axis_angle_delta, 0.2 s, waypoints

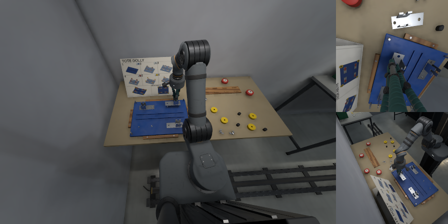R 572 69 87, -2 0 -100, -51 -86 1, 9. Base. Camera 12 164 734, 56 -4 -83, -6 -100 0

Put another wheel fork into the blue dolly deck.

position: -0.4 0.0 -1.1; rotation: 0.04 -0.88 0.48 1.1; gripper: 0.0
base: 0.0 -0.1 0.0
